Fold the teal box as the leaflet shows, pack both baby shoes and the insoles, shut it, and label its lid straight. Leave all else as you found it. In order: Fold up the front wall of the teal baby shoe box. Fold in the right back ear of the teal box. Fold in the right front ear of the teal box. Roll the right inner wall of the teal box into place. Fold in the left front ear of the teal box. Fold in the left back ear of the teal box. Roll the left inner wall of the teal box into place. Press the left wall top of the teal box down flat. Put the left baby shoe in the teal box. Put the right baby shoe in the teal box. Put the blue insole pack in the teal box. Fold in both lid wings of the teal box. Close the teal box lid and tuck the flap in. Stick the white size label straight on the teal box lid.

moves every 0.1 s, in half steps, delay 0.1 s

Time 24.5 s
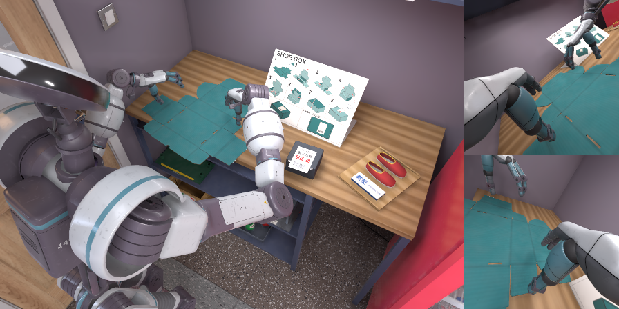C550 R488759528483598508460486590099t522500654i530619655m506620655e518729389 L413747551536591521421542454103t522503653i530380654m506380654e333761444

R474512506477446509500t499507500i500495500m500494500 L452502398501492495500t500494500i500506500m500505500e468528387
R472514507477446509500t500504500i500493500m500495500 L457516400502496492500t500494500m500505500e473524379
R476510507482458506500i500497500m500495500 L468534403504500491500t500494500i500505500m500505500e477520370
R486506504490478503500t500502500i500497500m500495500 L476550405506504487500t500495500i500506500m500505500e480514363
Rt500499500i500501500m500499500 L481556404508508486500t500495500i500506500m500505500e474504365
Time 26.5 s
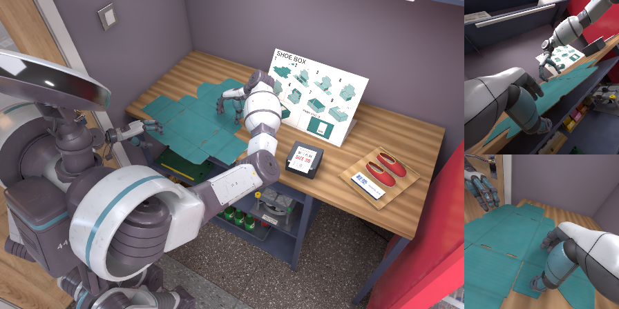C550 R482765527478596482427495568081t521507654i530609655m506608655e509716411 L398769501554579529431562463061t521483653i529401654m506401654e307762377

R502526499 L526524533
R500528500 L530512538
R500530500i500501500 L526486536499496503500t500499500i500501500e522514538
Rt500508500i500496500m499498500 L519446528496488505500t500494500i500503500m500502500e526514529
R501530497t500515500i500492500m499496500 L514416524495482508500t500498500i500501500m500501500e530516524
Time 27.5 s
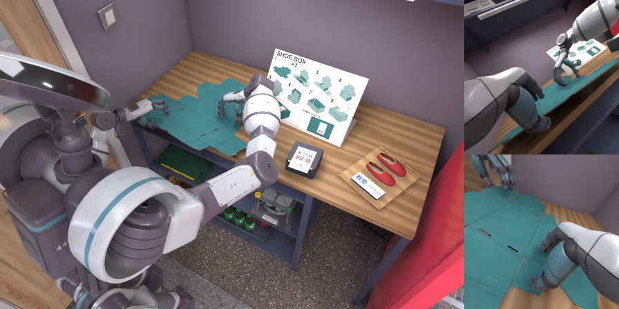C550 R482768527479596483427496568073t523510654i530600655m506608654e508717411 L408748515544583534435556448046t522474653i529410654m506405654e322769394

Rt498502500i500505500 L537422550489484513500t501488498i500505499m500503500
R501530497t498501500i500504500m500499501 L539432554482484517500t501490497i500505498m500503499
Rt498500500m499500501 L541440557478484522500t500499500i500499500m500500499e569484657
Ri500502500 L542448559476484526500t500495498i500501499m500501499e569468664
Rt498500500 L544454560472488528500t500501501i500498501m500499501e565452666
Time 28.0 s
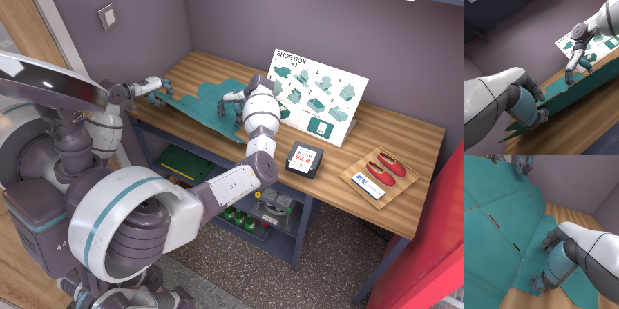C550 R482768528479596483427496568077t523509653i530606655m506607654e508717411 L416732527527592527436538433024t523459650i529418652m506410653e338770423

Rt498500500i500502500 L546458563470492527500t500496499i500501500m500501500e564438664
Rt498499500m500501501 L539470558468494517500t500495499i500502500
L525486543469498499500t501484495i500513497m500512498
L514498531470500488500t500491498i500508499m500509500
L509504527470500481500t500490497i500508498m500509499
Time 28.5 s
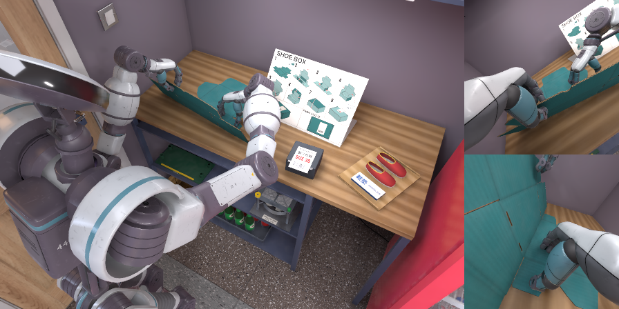C550 R482768528479596483427496568078t523509653i530608655m506607654e508717411 L424725538515599500437510423007t524450648i529427651m506418652e356757458

L510504529470498481500
L512508528470498481500t500492498i500507499m500506499e530490515
L514510531473498481500t500492498e505486520
L517518532475498485500m500504500e482484525
L523522540482498492500e484482528
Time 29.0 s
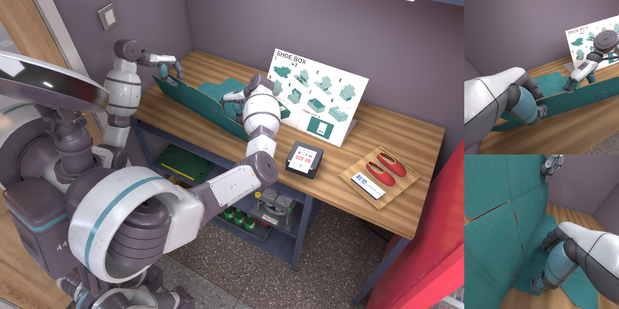C550 R482768527479596483427496568078t523509653i530608655m506608654e508717411 L428725542530593478438501421001t524448648i529429651m506425651e361755462

L534524550487498498500t500493499m500502501e503480528
L540522553494498501500t501489497i500508498m500504500
L540518548498498504500
L533514541498498504500t501486495i500511497m500505499
L527514535498500504500t501485494i500512496
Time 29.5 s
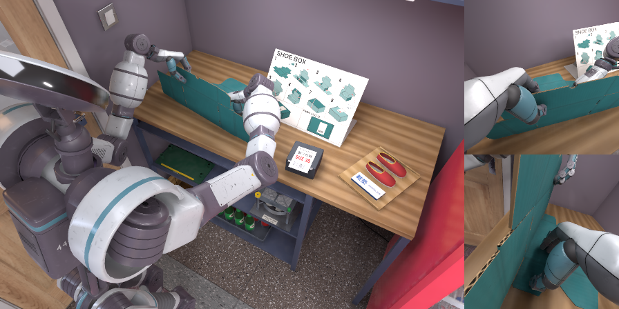C550 R482768527479596483427496568078t523509653i530608655m506608654e508717411 L435727552531590470439495421000t524447649i530430652m506428652e363749469

L521516527
Lt501484494i499513496m500504499
hold
Li499514495m500504499
Lt500483493i499515494m500505498
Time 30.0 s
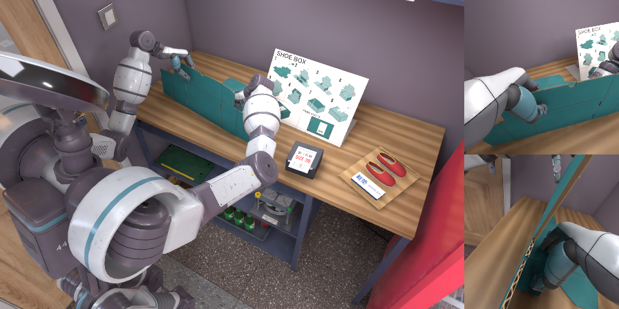C550 R482768527479596483427496568078t523509653i530608655m506608654e508717411 L438727556530590470439494421000t524447650i530430653m506429653e365746473

hold
hold
R513490487 L502514503499500503500
R527454475 L499514498
R551432461t499498500i500501499 L480512477503500501500
R566436447 L458512448505500497500
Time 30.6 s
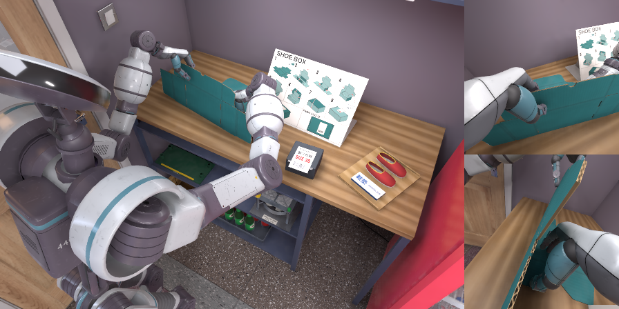C550 R486762524478596483427496568079t522509653i530608655m506609655e511718408 L439727556530590470440493421000t524447650i529430653m506429653e365746473

R576456432 L442518432507500496500
R577468427 L439526432505502497500i500514495m500507498e456548433
R579474426 L443536438502504499500e458540437
R574476424 L446546444497506502500e451532445
R550468415 L450556446492508507500e421520456
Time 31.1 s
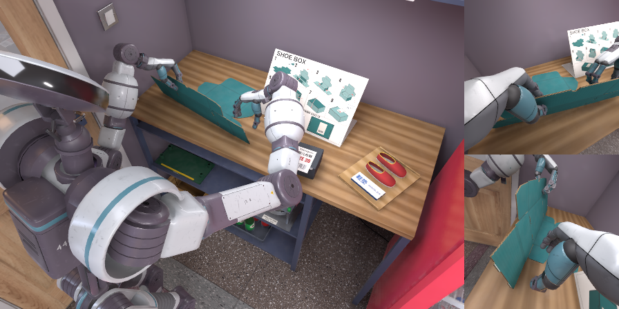C550 R504751506478596484427495568081t521508653i530609654m506608655e525718393 L425729540534590474438500421000t523449651i529432653m506428653e356755460

R522468411 L451566448489508509500e414514460
R504476440 L457568451489508509500
R501490474 L462570455488510507500e432508459
L469578460488510507500e423500464
L475578469488510507500e436498470
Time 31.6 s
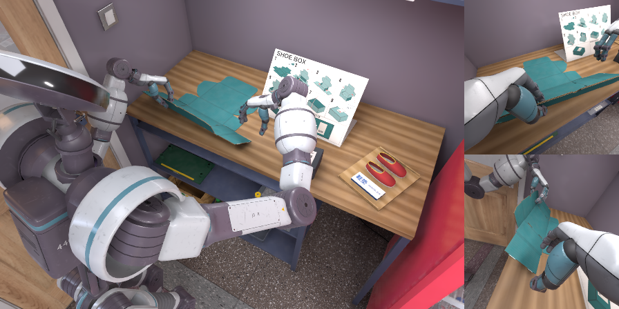C550 R508745492478596483427495568081t521507653i530609654m506608655e533720378 L413744528527590466433492426000t523451651i529432653m505428653e338760450

L485568479490512506500
L496554489491514505500
L502544496493514504500
L505542497493514504500
L504542500493514504500m501504498
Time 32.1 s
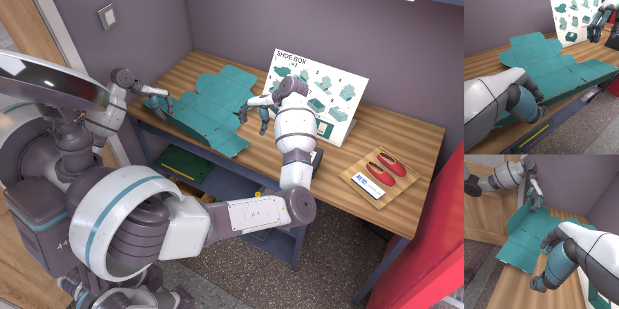C550 R508745492478596483427495568081t521507653i530609654m506608655e533719378 L411758524519589459426486434000t523451651i529432653m505430653e329759446

L505540501493514504500
L503536501
L500530500497504502500
L498526497
R500502500 L498526497497502502500
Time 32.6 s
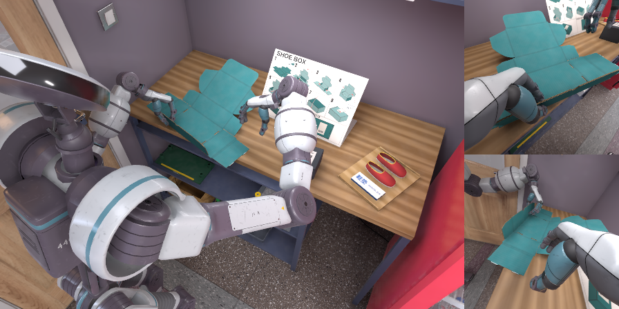C550 R508745492478596483427495568081t521507653i530609654m506608655e533719378 L411765524515588455422483440000t523451651i529432653m506430653e329759447

L498528497
hold
hold
L498524497498502504500
hold
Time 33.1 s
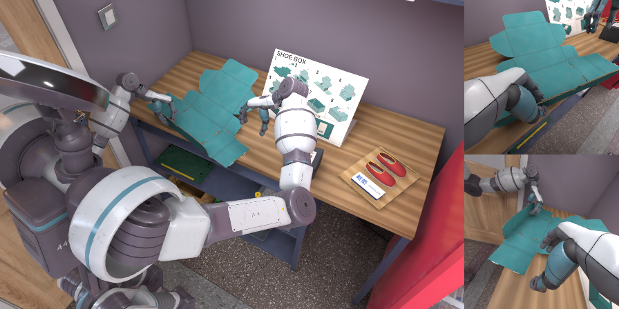C550 R508746491478596483427495568081t521507653i530609654m506608655e533719378 L411766524515588455422483440000t524451651i529433652m506430652e329759447

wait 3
R500500507
R501500509
hold
R500502504
hold
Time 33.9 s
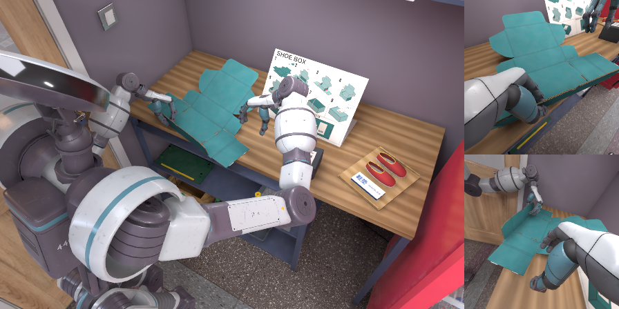C550 R508745492478596483427495568081t521507653i530609654m506608655e533719379 L411766524515588456421483440000t524451651i529433652m506430652e329759447

hold
Rt504502500i500503500m500501500
Rt535521500i501519497m500512501
Rt563551486i504545485m500534499
Rt565579464i506556473m500560487
Rt531592445i506546471m500564473
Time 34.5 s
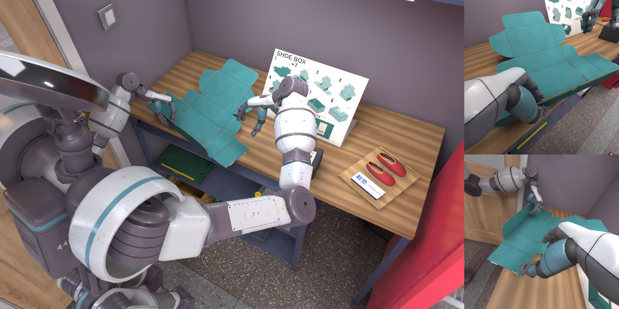C550 R508745492478596483427495568078t570537650i532640647m506631656e533719379 L411766524515588456421483440000t524451651i529433652m506430652e329759447

Rt492576449i504522483m500546473
Rt478544470i502511489
Rt481518489i501505494m500508492
Rt491506497
R510518501503500498500 L498524497496500505500
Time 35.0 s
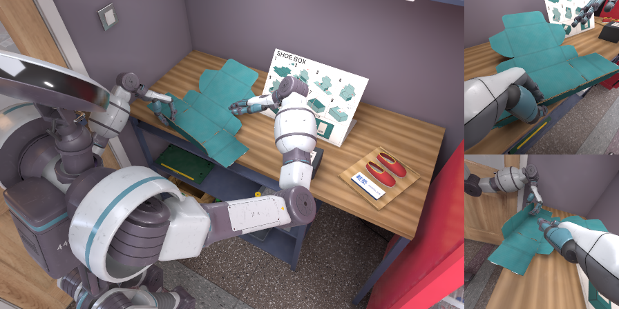C550 R508745492478596483427495568036t576626592i537676620m506689627e533719379 L411766524515588456421483440000t524451651i529433652m506430652e329759447

R530550499512502493500e508514470 L499524498492500507500
R548578495519502489500 L499524498492502510500
R557590494523502489500 L499524498490502511500
R556590497523502489500 L499524498490502511500
R555590495522502487500 L499524498490500511500
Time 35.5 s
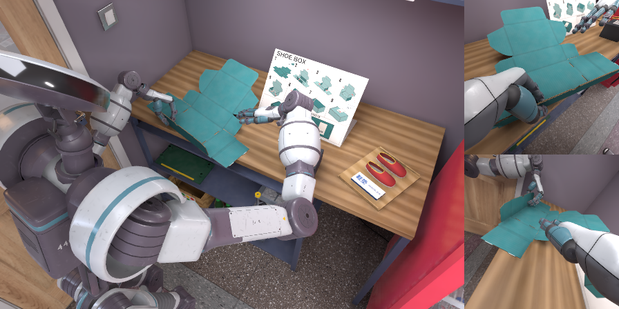C550 R518760491484599496428491568035t573628592i537677619m506690625e533724371 L412766524512587452422479441000t524451651i529432652m506430652e329758449

R542590501519502489500 L499524498490502511500
R523596507514502492500 L499524498490502511500
R497586518510502497500 L498524497490502511500e487486517
R477552528508500502500 L498524497490500511500e479482519
R465520532509500507500 L497524495492500510500e479484515
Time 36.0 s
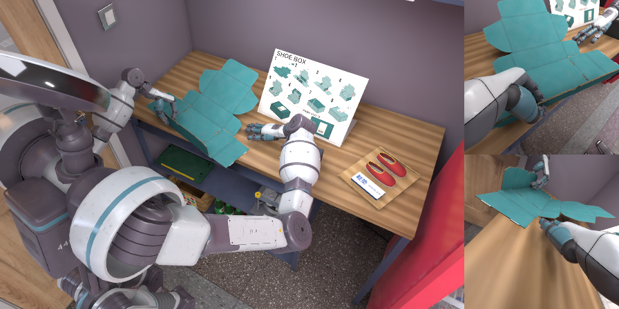C550 R524782494490599510428486568036t573628592i537677619m506691624e528733365 L412766525506585447424470443000t524451651i529433652m506430652e328755455

R461512532508500509500m501498502 L497524495492500507500
R464500521506502506500m501498502
R470476501500506500500
R473456481497510495500i500501500
R470448473494514494500
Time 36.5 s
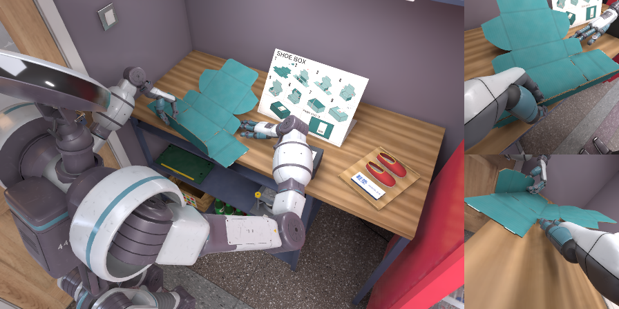C550 R516780497487598513431481569035t573628592i537676619m507689626e525736366 L412766525505584446424468443000t524451651i529433652m506430652e328753456

R462452476494514494500i500501500e520494463
R457458479492516495500e518494471 L494522494
R449464484492516495500e511496480
R445470489492516495500i501501498
R439472494492514495500
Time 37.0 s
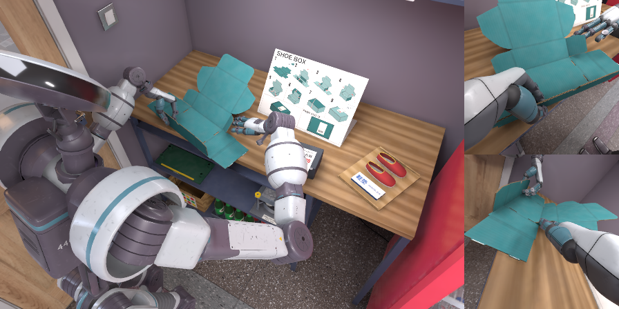C550 R505769491494599509441490580035t573628592i536677621m507689626e529735357 L412766525505584446424468443000t524451651i529433652m506430652e328753456

R437476495492516495500i502501498
R436482498491518496500
R434488499491520496500m500501499
R430494504490520494500m502503497
R431498508490520494500i499500501m503503497
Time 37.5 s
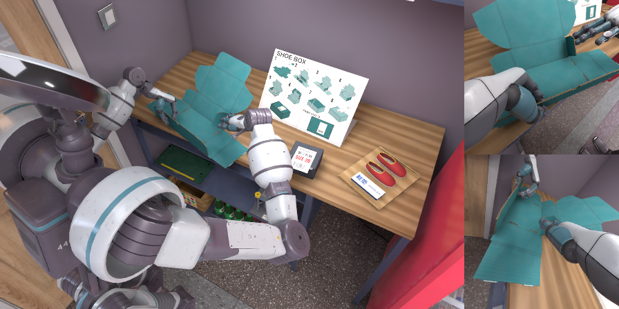C550 R491764489498600503454497589034t573628592i538677619m504688628e527736359 L412766525505584446424468443000t524451651i529433652m506430652e327753456

R433500516490522494500m503503497
R438502525488524495500
R466502520
R522500498503492501500i500500499m501501499
R574496475509474504500m501500500
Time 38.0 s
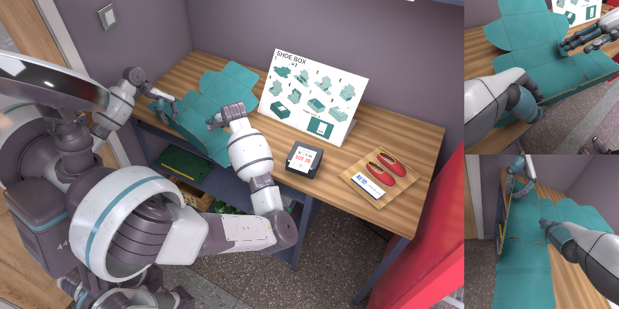C550 R478764493501600495470505595036t573628592i537678620m507691624e520739368 L412766525505584445424468443000t524451651i529433652m506430652e328753456

R599496463512470505500i500500499m500499500
R597496459510472506500m499499501
R593500457509478507500m498499501 L497520495
R564502446506488506500
R508512423504500502500
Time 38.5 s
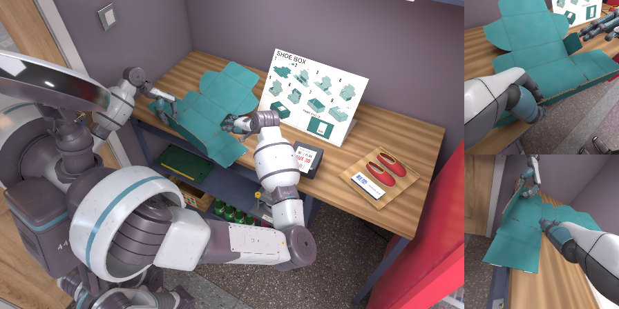C550 R500762483497600505449495586036t573628592i537677619m507690625e531734353 L412766525505584445424468443000t524451651i529433652m506430652e327753456

R459516406503510501500
R436518399501516502500
R434516400501516502500
R437518400501516502500
R437518400501514502500
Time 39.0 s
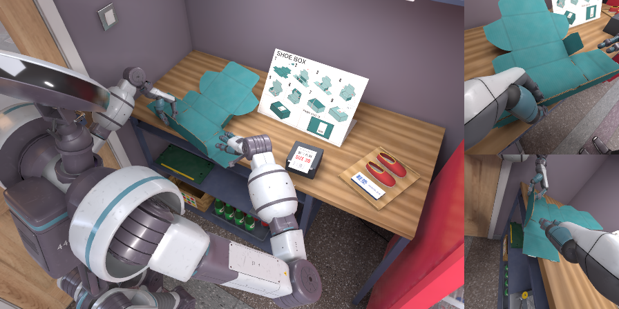C550 R489766459497600508458491590035t573628592i537677619m506690625e531737328 L412766525505584445424468443000t524451651i529433652m506430652e328753456

R437520400501514502500
R426522414501512502500
R410526437501508502500
R409526472503504501500
R432522510506502503500
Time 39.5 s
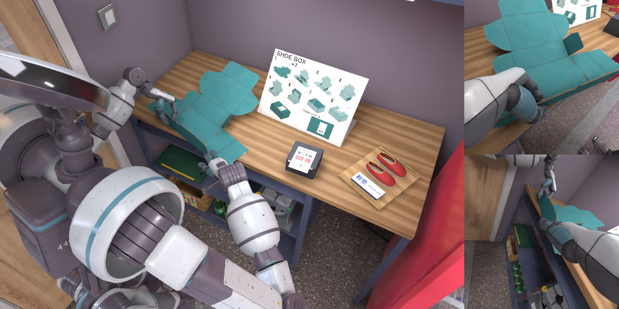C550 R470771438496599511468489594035t573628592i537677619m506690625e523741306 L412766525505584446424468443000t524451651i529433652m506430652e327753456

R462516530508500505500
R485510523
hold
hold
hold
hold
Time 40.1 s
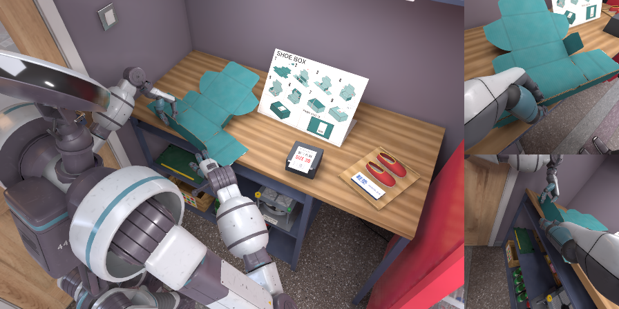C550 R463773442495599515468484594035t573628592i537677619m506690625e516747307 L412766525505584445424468443000t524451651i529433652m506430652e327753456

hold
R500502500
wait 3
R486508520505500501500
R479514535511500503500
R498510540505494501500
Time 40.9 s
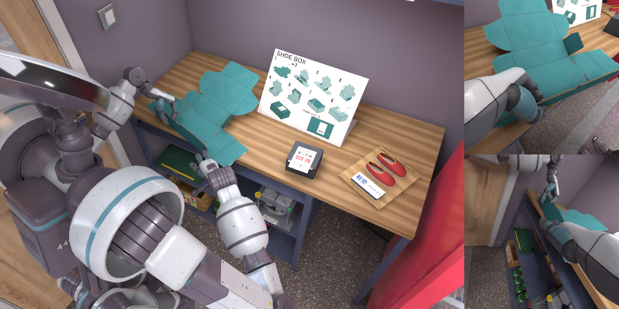C550 R462773443494599516468483593035t573628592i537677619m506690625e515748307 L412766525505584445424468443000t524451651i529433652m506430652e328753456

R531498537499488498500
R550492538495484499500
R551492540494482497500
R549494543492482498500
R543494549491482496500
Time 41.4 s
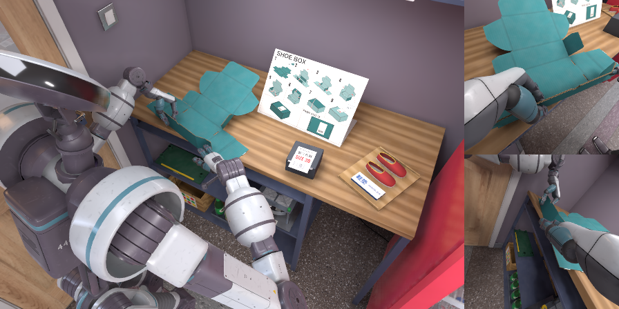C550 R468774452494599515458483589035t573628592i537677619m508689626e522745316 L412766525505584445424467443000t524451651i529433652m506430652e328753456

R536496553491480496500m497500500
R529496557491480496500
R524498560492480495500
R516498563492480495500m498500499
R507500563491478493500
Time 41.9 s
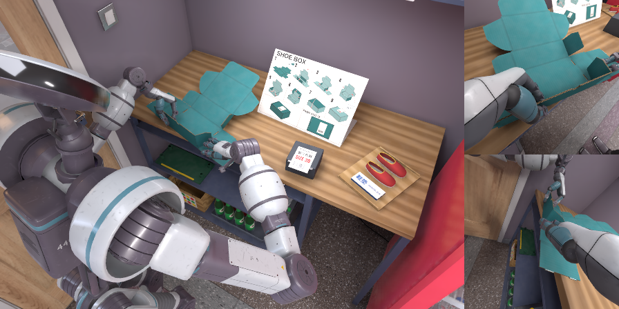C550 R477773464495600508443491581035t573628592i537677619m506689626e529739334 L412766525505584445424467443000t524451651i529433652m506430652e328753456

R500498563491478493500m499501499
R491498563491476493500m500501500
R486496564491472493500
R481494562492470491500m501501499
R477492560493468488500i500500501m501500499
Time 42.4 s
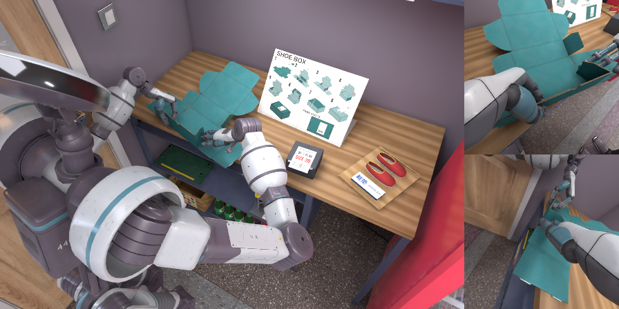C550 R477772479500600500426500567035t573628592i537677619m505690626e529735358 L412766525505584445424467443000t524451651i529433652m506430652e328753456

R465490551493468488500m501500500
R462488541493468488500
R470492524496480493500i501501499
R488496512498492497500i501501498
Ri501501498
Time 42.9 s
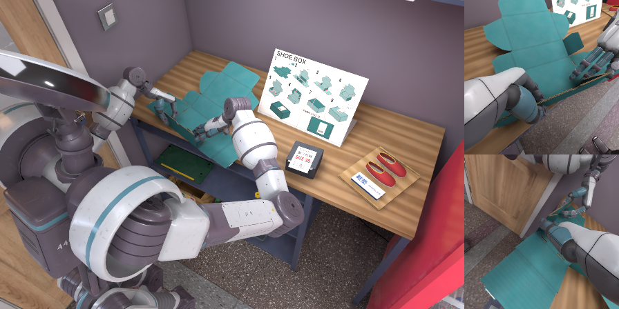C550 R471769490509599496412510546036t574627592i537677620m506690626e525729379 L412766525505584445424467443000t524451651i529433652m506430652e328753456

R503500498500504500500t498501500i501501498
R519504477503516505500i501500499
R538506454506530510500t498501499i501500500
R554508434507536512500
R559504423507536512500
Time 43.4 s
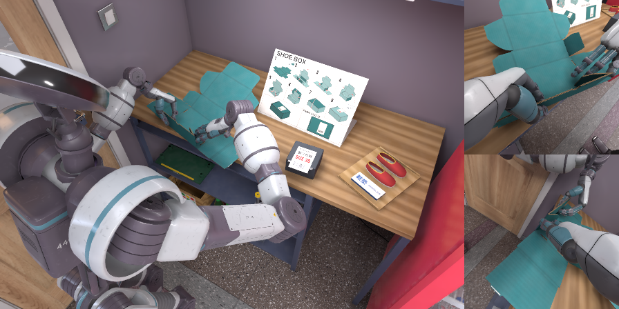C550 R474770486506600497416507554035t572628592i537677619m506690626e527731371 L412766525505584445424468443000t524451651i529433652m506430652e328753456

R562500417509532511500t501500500
R557498415508530509500
R526506426511530507500
R490516443515532505500i499500500
R467524452516534504500t500499500
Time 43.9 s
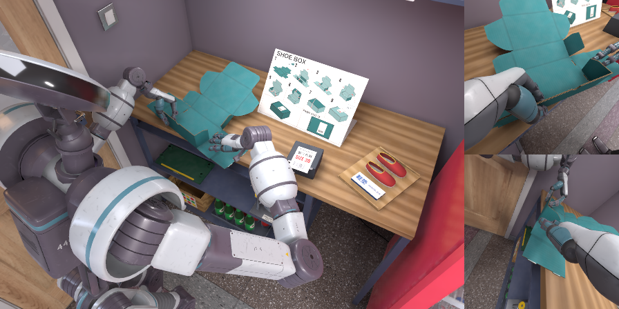C550 R486769466497600505436495576035t573628591i538677619m506690626e533734338 L412766525505584445424467443000t524451651i529433652m506430652e327753456

R464522454516536504500
R463522452517536506500t499500500
R463524452517536506500
R461524453519536505500
R462522455518536503500
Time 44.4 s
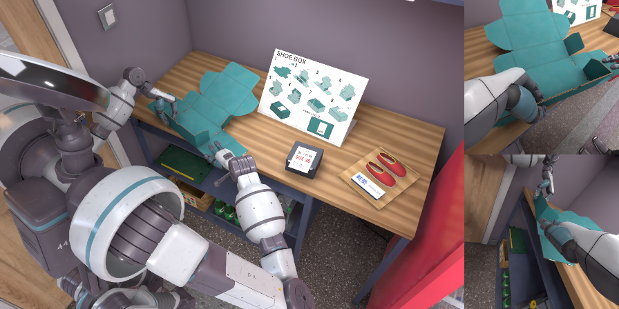C550 R477775454496598520463480591036t573628591i537677619m506690626e523743313 L412766525505584445424467443000t524451651i529433652m506430652e327753456

R463522452518536503500
R464524454516538504500
R463526452516538504500
R461524453518538503500
R461524453518536503500
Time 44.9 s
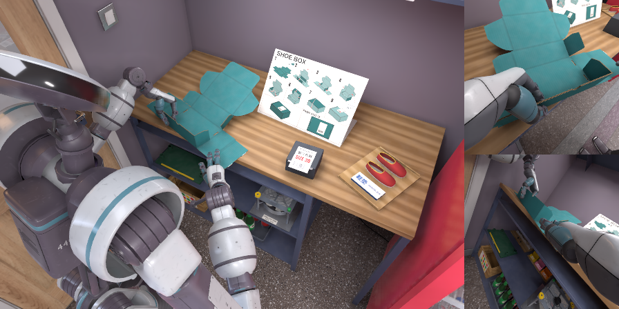C550 R468779443501593536494465593035t572628591i537677619m506690626e494755289 L412766525505584445424467443000t524451651i529433652m506430652e327753456

R465524456515534503500
R477518472509524499500
hold
hold
hold
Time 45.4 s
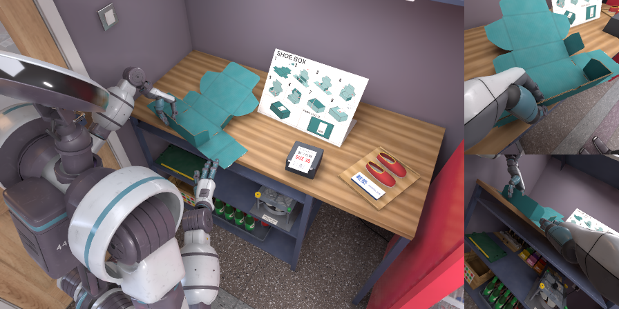C550 R461783434508589545516454587035t572628591i537677619m506690626e459759274 L412766525505584445424468443000t524451651i529433652m506430652e328753456

hold
hold
R495524496
R493548492
R488562488500502500500
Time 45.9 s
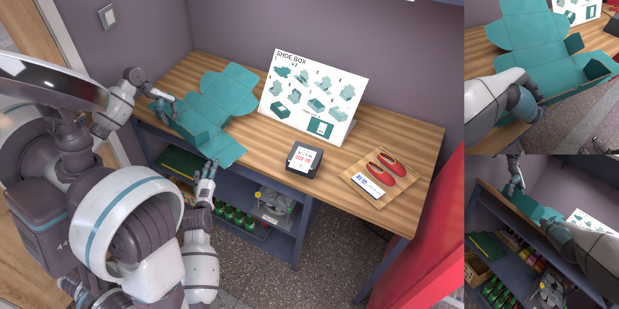C550 R461784435508589545516455588035t572628591i537677619m506690626e458759274 L412766525505584445424467443000t524451651i529433652m506430652e327753456

R489560490
R488560488500502500500
R494554497
R511536523
R534512554
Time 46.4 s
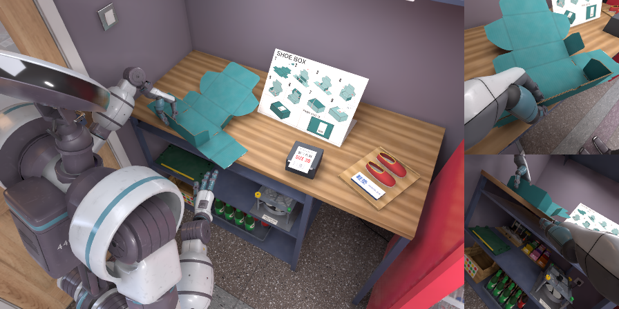C550 R459799432509589545517454587035t572628591i537677619m506690626e449758270 L412766525505584445424467443000t524451651i529433652m506430652e327753456

R547498572
R547494568498500501500
R537468543494494501500
R525440515489488502500
R521422499485484502500m500501499
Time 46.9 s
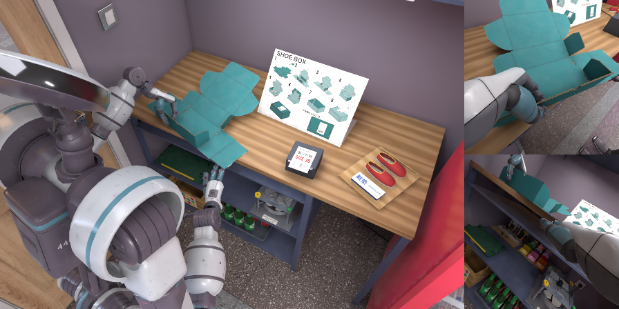C550 R468798445508590543516456588035t572628591i537677619m506690626e462764284 L412766525505584445424467443000t524451651i529433652m506430652e327753456

R521420499483480503500m500501498
R519418505482476501500m500500499
R515420510482474501500m500499500
R510420517482474501500i501501500
R507422524485472502500
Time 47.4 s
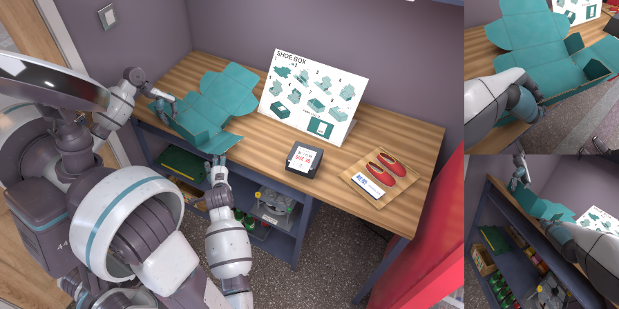C550 R473779445501595531500469595035t572628591i537677620m506690625e495756293 L412766525505584445424467443000t524451651i529433652m506430652e327753456

R503422533484470500500
R500426539484468500500i500498501
R494430550486466499500i500498502
R491438556486466499500i500499500
R485446562485466497500i501504495
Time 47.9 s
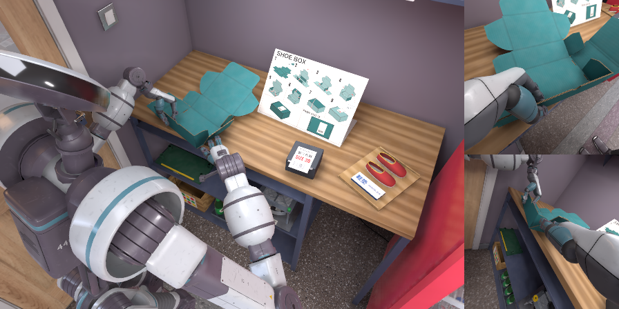C550 R474761452496598518475482595033t572628591i537674623m506689625e519747316 L412766525505584445424467443000t524451651i529433652m506430652e327753456

R484454563486468496500i501504495m500499501
R489472544491480496500i500503497
R493488520497492499500m501500501
R498500504i500499501
R501504497501502502500
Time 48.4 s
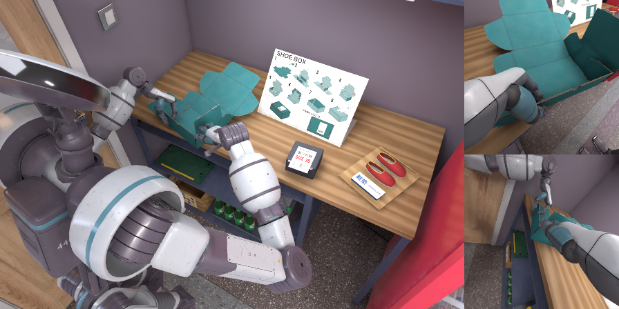C550 R471751462497600507455492589035t572628591i538678618m505687628e526741339 L412766525505583445424467443000t524451651i529433652m506431652e328753456

R507522480506512503500m501503497
R511542456510524506500
R516554437513532506500m501503497
R522552431514532504500m501503497
R533544425513526502500m500499500
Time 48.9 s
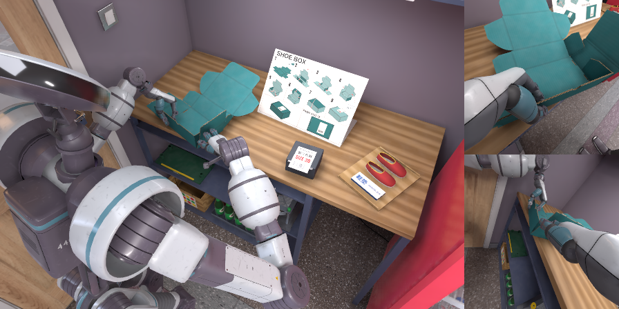C550 R473758455495599514469485594035t572628591i538677620m507691625e522745323 L412766525505584445424467443000t524451651i529433652m506430652e327753456

R545538418510518501500
R552532414505514501500m499499501
R552528418504512500500m499499500
R532518448m500499500
R512508481
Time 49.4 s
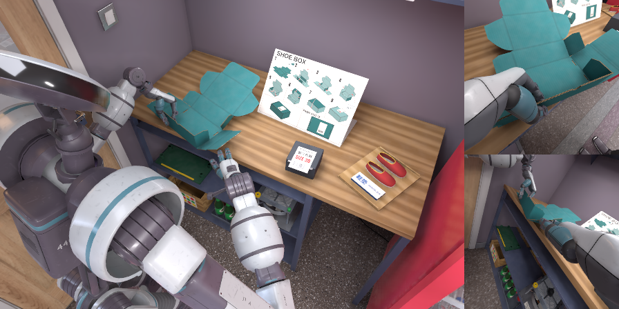C550 R483766435496597523486476596033t572628591i538677620m506686630e519737289 L412766525505584445424467443000t524452651i529433652m506430652e327753456

R501502502m500505493
hold
hold
hold
Rt505498501i499500501m500504495
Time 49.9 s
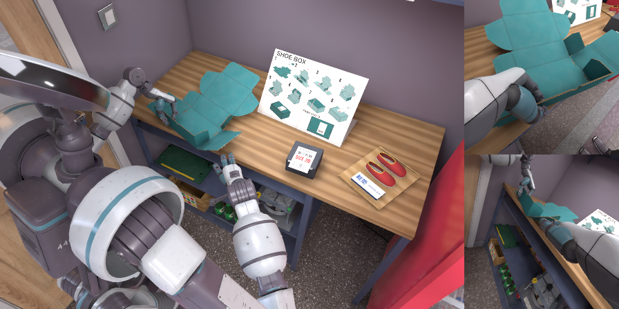C550 R485767432497597523486476596033t572628591i538677620m506685631e520735285 L412766525505584445424467443000t524451651i529433652m506430652e327753456

Rt529474511i497496504m500502496
Rt536434532i495490508m500491501
Rt511394546i494489507m500476505
Rt458374540i495488506m500473503
Rt416390514m500486496
